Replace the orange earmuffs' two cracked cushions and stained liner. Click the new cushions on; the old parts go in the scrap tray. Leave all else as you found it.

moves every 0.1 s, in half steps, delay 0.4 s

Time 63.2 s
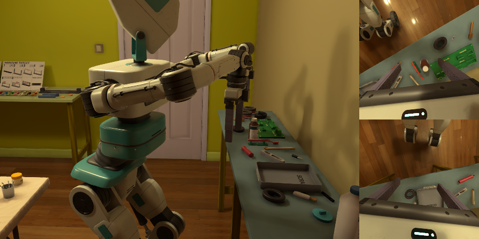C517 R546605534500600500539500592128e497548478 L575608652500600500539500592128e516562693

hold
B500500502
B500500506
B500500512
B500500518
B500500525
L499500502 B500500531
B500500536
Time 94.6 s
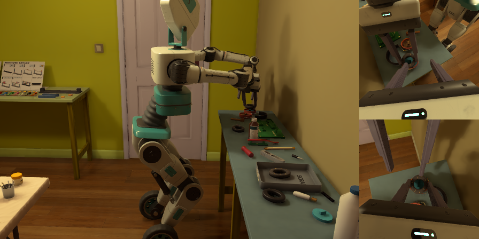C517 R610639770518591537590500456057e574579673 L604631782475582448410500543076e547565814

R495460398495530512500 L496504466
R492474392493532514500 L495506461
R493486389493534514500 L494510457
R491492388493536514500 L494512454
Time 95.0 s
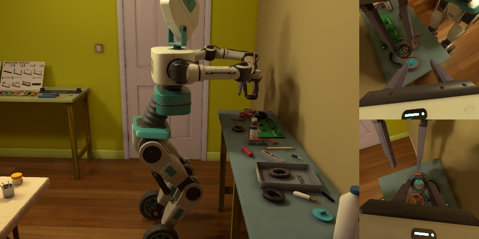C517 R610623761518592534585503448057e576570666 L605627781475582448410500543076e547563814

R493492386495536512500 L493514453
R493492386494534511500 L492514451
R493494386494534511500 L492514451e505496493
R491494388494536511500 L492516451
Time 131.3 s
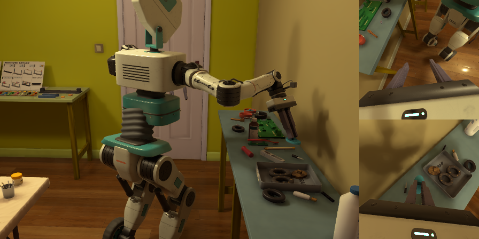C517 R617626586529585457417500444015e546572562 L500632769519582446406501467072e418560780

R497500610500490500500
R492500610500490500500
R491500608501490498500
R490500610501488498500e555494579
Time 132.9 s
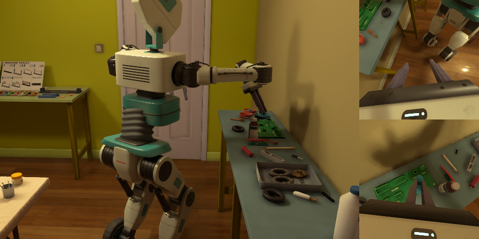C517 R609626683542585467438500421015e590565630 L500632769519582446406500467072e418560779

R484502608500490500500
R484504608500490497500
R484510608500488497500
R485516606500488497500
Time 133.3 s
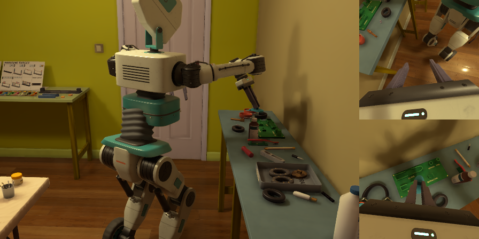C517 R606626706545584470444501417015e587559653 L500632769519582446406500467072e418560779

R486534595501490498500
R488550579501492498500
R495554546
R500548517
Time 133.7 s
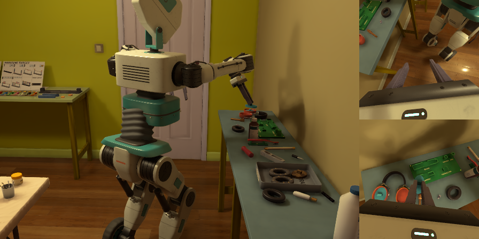C517 R602627730548583473451500413015e577561674 L500632769519582446406500467072e418560779

R503528502501498498500
R503510500
hold
hold
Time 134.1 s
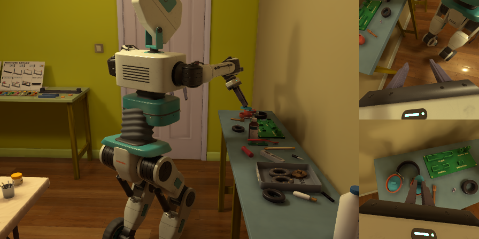C517 R599636747550583475455500411015e565568690 L500632769519582446406500467072e418560779

R498508499 L500500500500500500528
R497516498
R498522496
R501524498502502501500
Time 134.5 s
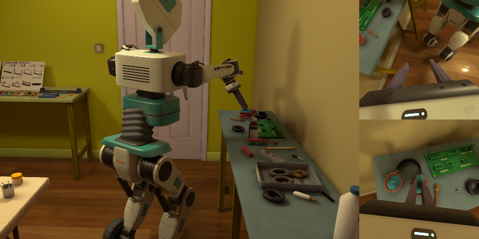C517 R600639747551583475456500410015e564570690 L500632769519582446406500467072e418560779

R500524500
R500524500
R500524500
R500520500
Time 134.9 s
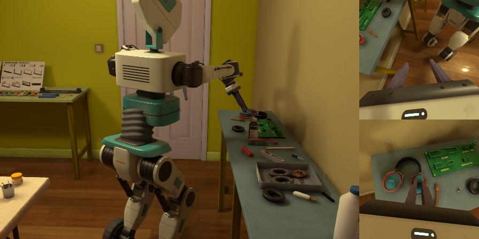C517 R599642747550583476456500410015e564571690 L500632769519582446406500467072e418560779

R500516500
R500516500499500502500
hold
hold
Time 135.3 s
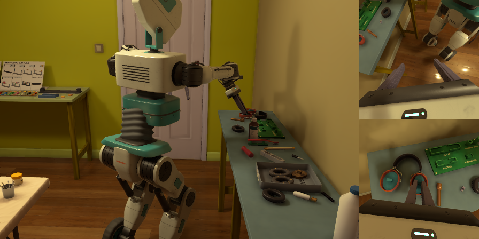C517 R599647747550583476455501411015e564574690 L500632769519582446406500467100e418560779

hold
hold
hold
L503502502
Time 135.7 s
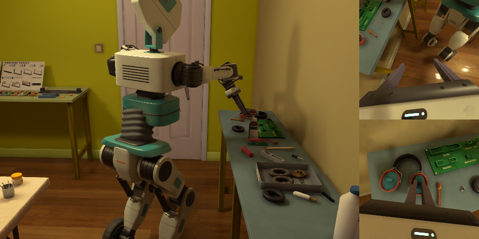C517 R599647747550583475455501411015e563574691 L499632769519582446406501467100e418560779

hold
hold
hold
R500516500500498503510
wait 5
R501496498
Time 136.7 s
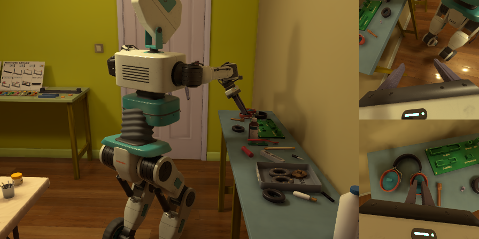C517 R599647747551583475455501411015e563574691 L500632769519582446406501467100e418560779

R500472497
R504448481498496503500
R509436454495488506500
R517448425492482511500
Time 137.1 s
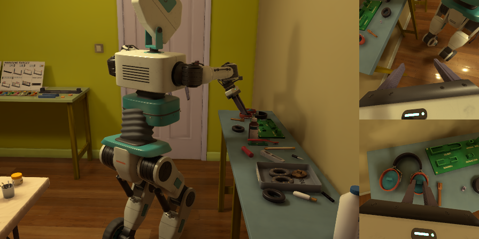C517 R599648747550583475455500410025e563574690 L500632769519582446406501467100e418560779

R522466404488476513500
R522482394488474513500
R522494388486472515500
R523500390486472515500
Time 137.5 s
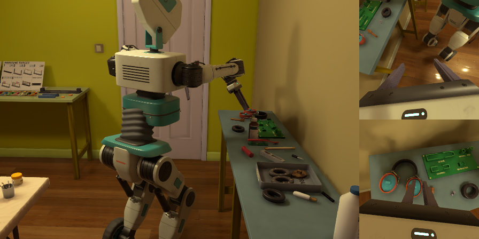C517 R600639742549584476459498409025e570568684 L500632769519582446406500467100e418560779

R523502390488472516500
R523502390488472516500e524492385
R523504390488472513500e514496385
R522504391488470513500e504500388
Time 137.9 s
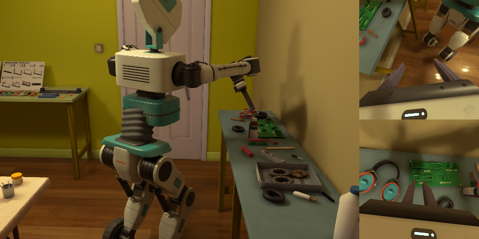C517 R605634717545587479482486403025e584562661 L500632769519582446406500467100e418560779

R522504391489470514500
R522502391489470514500
R522502391490470513500
R522502391490470513500
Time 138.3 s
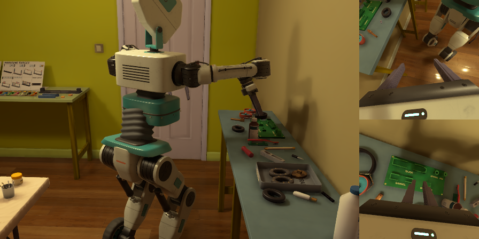C517 R610634693540590481505477403025e590561635 L500632769519582446406500467100e418560779

R522500391490470513500
R519500392490470513500
R515502391492470511500
R510502390492468511500
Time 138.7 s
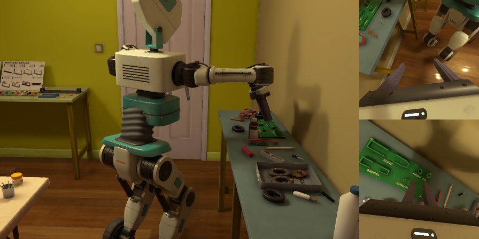C517 R615635669535592484530472409025e587564609 L500632769519582446406500467100e418560779

R506502389492468511500e431538423
R499502389492468511500e426536429
R493502390493466512500e423528437
R488502390493466512500e421522443
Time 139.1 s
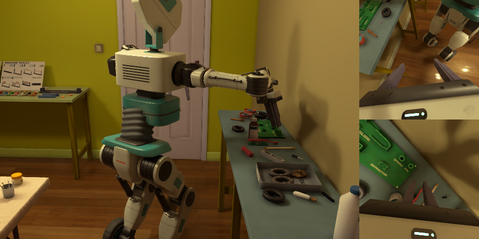C517 R619635645530594486553471420025e576570586 L500632769519582446406500467100e418560779

R483502390494466511500e422520454
R478502390494466511500e420516460
R471502393494468511500e419510464
R467502395494468511500e423504469
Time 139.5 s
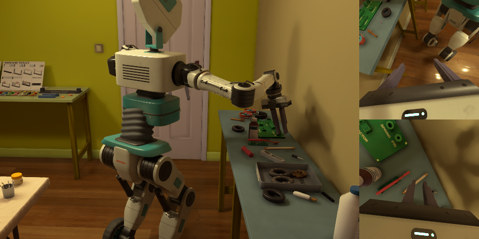C517 R618635624526596488571473435025e559577570 L500632769519582446406500467100e418560779

R464502395496466509500e424502475
R461502395496466509500e427498480
R461500395496468509500e434494485
R460500397497468510500e443492489
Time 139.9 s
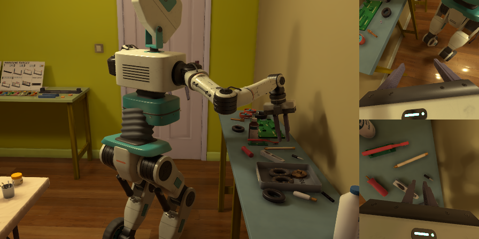C517 R613636597520598491588478458025e541581561 L500632769519582446406500467100e419560779

R460502397497466510500e446488492
R464502408498470509500e461490495
R473502427498476506500e474496498
R479500442498480503500e488540506
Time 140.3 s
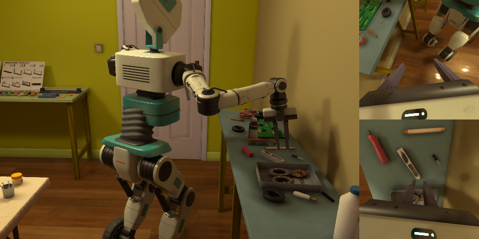C517 R604636574515599493597484482025e525581556 L500632769519582446406500467100e418560779

R481498446498482503500e509596522
R473502430500478507500e523602530
R465504411500472510500e516554519
R460502400500468510500e503498500
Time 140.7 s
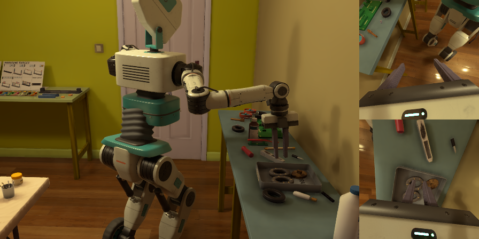C517 R597636555511599495599489503025e516579555 L500632769519582446406500467100e418560779

R458500396498468509500e496468489
R460500394500468507500e500458487
R461500395500466507500e510454487
R467500410498470506500e516458489
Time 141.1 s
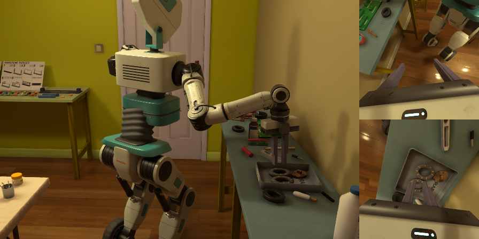C517 R590636539507600498598494521025e518596559 L500632769519582446406500467100e418560779

R476498432498478503500e518468493
R487498460499488502500
R496498485
R501498496
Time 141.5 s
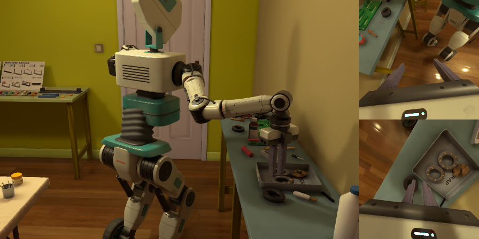C517 R581637517502600501590498544025e519588557 L500632769519582446406500467100e418560779

R501498498497500500500
R500500500499500502540
R500506500499498502540
R501512498500494500540
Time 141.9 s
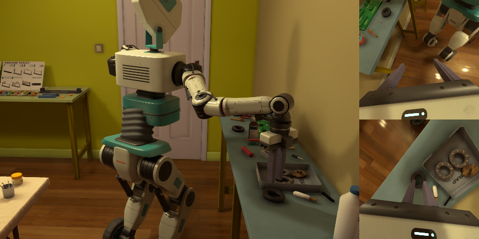C517 R579636510501600501586499551025e521583556 L500632769519582446406500467100e418560779

R501516498500494500540
R501516498500494500540
R501516498498492499527
R500516497498492499500
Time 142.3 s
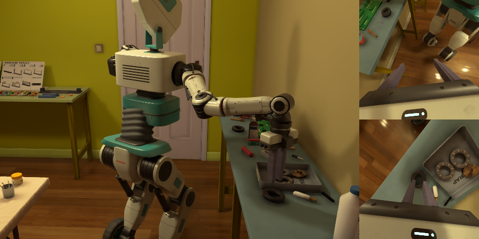C517 R579637509500600500585500552025e521583556 L500632769519582446406500467100e418560779

R500516497499492502500
R500518497499494502500
R501522498500494500500
R500528497500496500500
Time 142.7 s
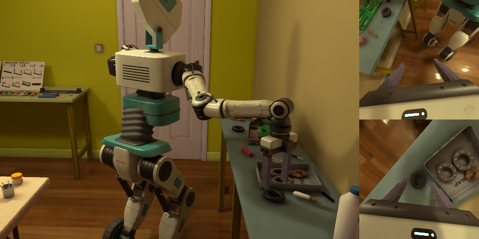C517 R579641509500600500582500557084e521584556 L500632769519582446406500467100e418560779

R500534497
R500536500
R500526500
hold
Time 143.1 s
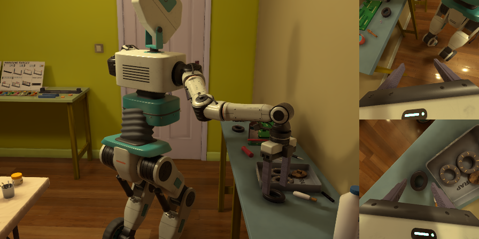C517 R579645509500600499579501561084e522586557 L500632769519582446406500467100e418560779

hold
R500498500500498500460
R500500500500498500460
R500500500500500500460
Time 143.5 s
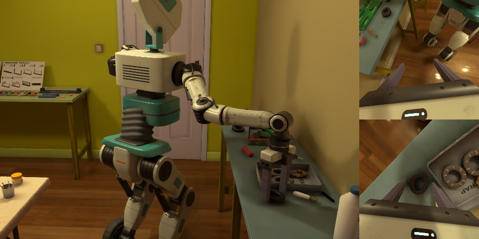C517 R579652508499600499579501561084e522588557 L500632769519582446406500467100e418560779

R500500500500500500471
hold
R500482500
R500456503e497488498
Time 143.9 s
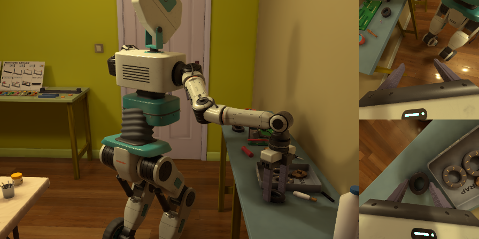C517 R579652508500600499579501562066e522588557 L500632769519582446406500467100e418560779

R507430518e496480495
R514416538500498500500e493474492
R523422560500496500500e486468492
R531444581500496500500e483464492
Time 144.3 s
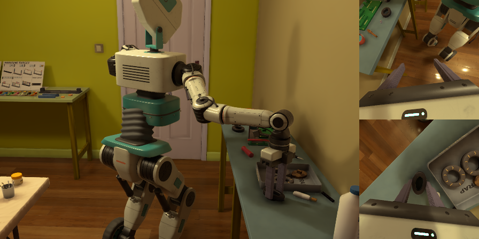C517 R579649508499600499579501562048e522588557 L500632769519582446406500467100e418560779

R538468596502494501500e489466494
R540486603503494500500e498472496
R540496606503494500500e508486499
R540500606503494500500e516482499
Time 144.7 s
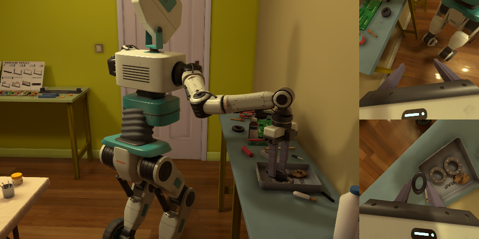C517 R583632518500600498578501563048e519582556 L500632769519582446406500467100e418560779

R542504604503494500500e527480500
R542502604503494500500e530490503
R540502606503494500500e541500506
R542502604503494500500e545484507
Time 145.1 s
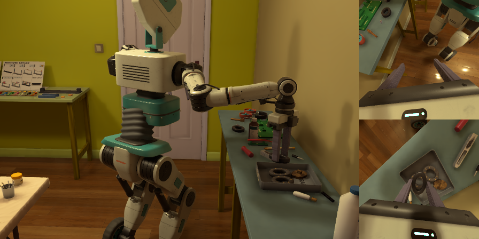C517 R591629540500600498575502567048e518577555 L500632769519582446406500467100e419560779

R542502604501492498500e553476510
R540502603500494500500e559488515
R540502603500494500500
R540504603503494500500
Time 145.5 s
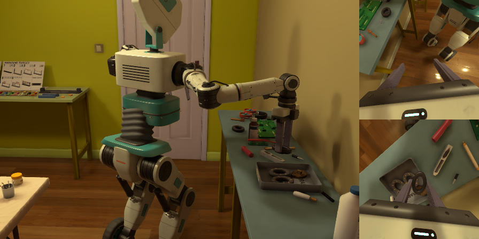C517 R600629563500600499572501570048e525574555 L500632769519582446406500467100e419560779

R537502603503494500500e567500528
R536500605501494498500e572500534
R532502607500492500500e571496539
R526502608500492500500e566498542
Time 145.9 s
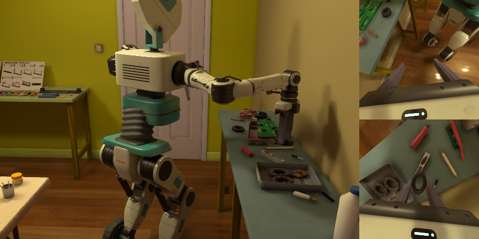C517 R609630586500600498568501573048e538570558 L500632769519582446406500467100e419560779

R519502607501494498500
R515502609501494498500 L500500500
R510502610502494501500
R504502611502494501500
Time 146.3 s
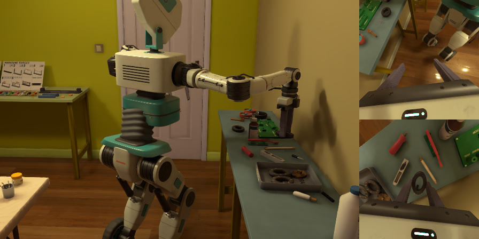C517 R616631609499600499564502577048e554570566 L500632769519582446406500467100e418560779

R497502610501494498500
R492500610501492498500
R488502609501492498500
R484502608502494501500
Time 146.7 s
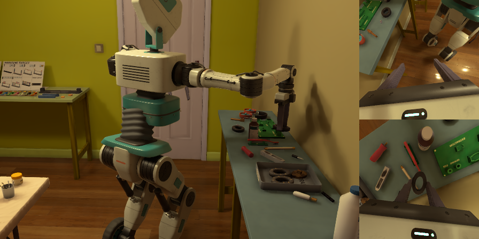C517 R619631634499600499561502579048e568569577 L500632769519582446406500467100e418560779

R481502608502494501500
R480502610501494498500e535494579 Le500502500
R478502609501494498500
R479500607500494500500
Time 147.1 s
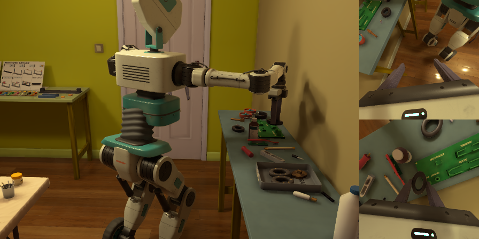C517 R617632658500600499556501583048e579568591 L500632769519582446406500467100e419560779

R479502607500494500500
R478502609503494500500
R478502609503494500500
R479502607501494498500
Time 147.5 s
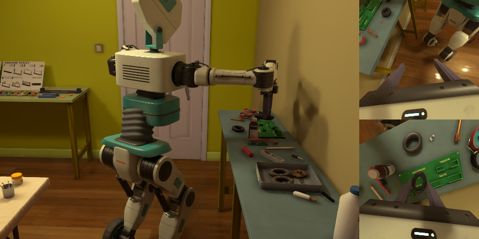C517 R613632682500600499553501585048e587567609 L500632769519582446406500467100e418560779

R479502607501494498500
R478502609501492498500
R478504609501492498500
R478506609501494498500
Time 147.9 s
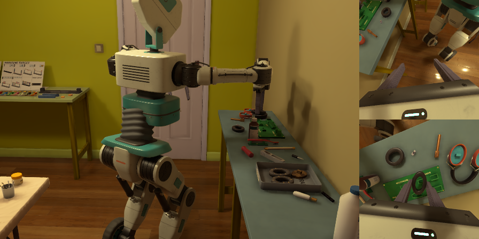C517 R608632703499600499549501587048e590568631 L500632769519582446406500467100e418560779

R481514601501494498500
R483522592501494498500
R489530564
R497534530
